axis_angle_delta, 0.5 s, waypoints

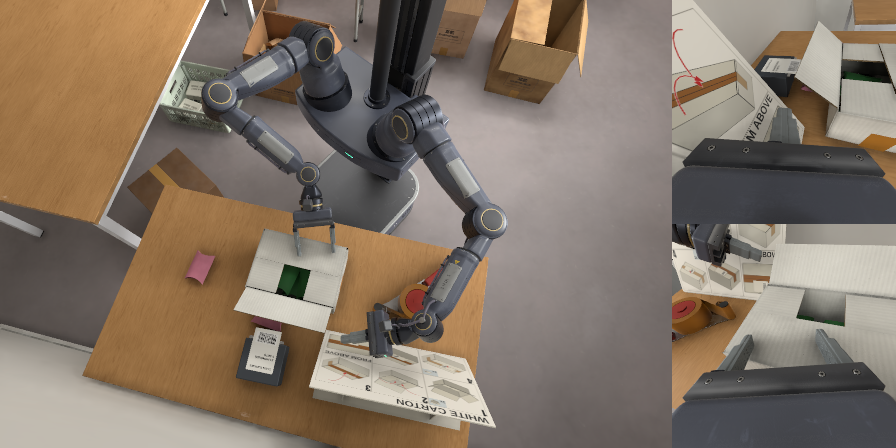R 491 208 119, 59 65 -48, 74 -67 0, 90. L 621 441 132, 68 -59 -43, -70 -69 -18, 0. Base. Camera 688 476 1226, -25 -24 -94, -67 74 -1

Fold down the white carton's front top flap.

right position: -0.2 -0.1 -0.9; rotation: -0.71 0.69 0.11 1.5
left position: 1.6 -2.3 -0.2; rotation: 0.44 -0.85 -0.28 14.9; gripper: 0.0
base: 0.0 0.0 0.0
